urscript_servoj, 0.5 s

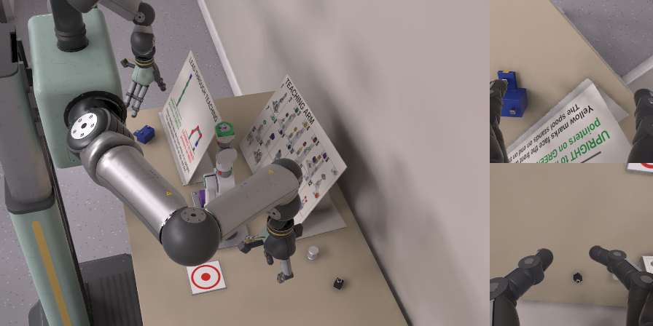R joints 119 73 -130 118 -76 2 33, 420 -401 202, 0 0 -100, -15 99 0, 37, tips 0 -28 145, 23 100 132, 0 26 147, -23 99 132. L joints 92 99 -125 127 -63 -20 -25, 261 451 76, 0 0 -100, 76 65 0, 126, tips 0 76 145, 23 -101 131, 0 -74 147, -23 -102 129. Torso joints 701. Base. Camera 69 -1213 1432, 22 67 -71, 96 -28 3
servoj([2.0843, 1.2805, -2.2667, 2.0517, -1.3213, 0.0341, 0.5753]) # right
rq_move(181) # right
set_thumb([0.000, -0.028, 0.145]) # right
set_index([0.023, 0.100, 0.132]) # right
set_middle([0.000, 0.026, 0.147]) # right
set_ring([-0.023, 0.099, 0.132]) # right
servoj([1.6064, 1.7217, -2.1794, 2.2252, -1.0968, -0.3495, -0.4438]) # left
rq_move(0) # left
set_thumb([0.000, 0.076, 0.145]) # left
set_index([0.023, -0.101, 0.131]) # left
set_middle([0.000, -0.074, 0.147]) # left
set_ring([-0.023, -0.102, 0.129]) # left
set_torso([0.701])
set_base([0.000, 0.000, 0.0000])

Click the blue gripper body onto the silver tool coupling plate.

servoj([2.0816, 1.2703, -2.2656, 2.0503, -1.3197, 0.0367, 0.5840]) # right
set_index([0.023, 0.104, 0.128]) # right
set_ring([-0.023, 0.104, 0.128]) # right
servoj([1.6044, 1.7170, -2.1832, 2.2141, -1.0880, -0.3445, -0.4516]) # left
rq_move(1) # left
set_index([0.023, -0.104, 0.128]) # left
set_middle([0.000, -0.073, 0.146]) # left
set_base([-0.034, -0.092, 0.0000])
